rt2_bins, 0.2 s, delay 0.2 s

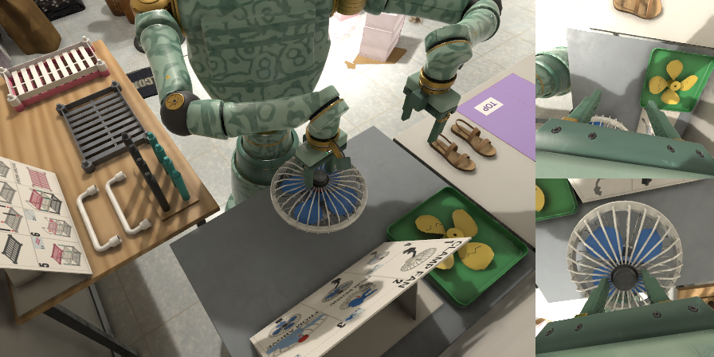R 439 90 193, 0 0 -100, 50 -86 0, 56. L 380 342 250, 0 1 -100, 93 36 0, 78. Base. Camera 948 -54 875, -61 3 -79, 13 99 -7

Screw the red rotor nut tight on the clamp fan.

0 128 128 136 128 128 128 125 128 128 128 128 128 128 73 128 128 128
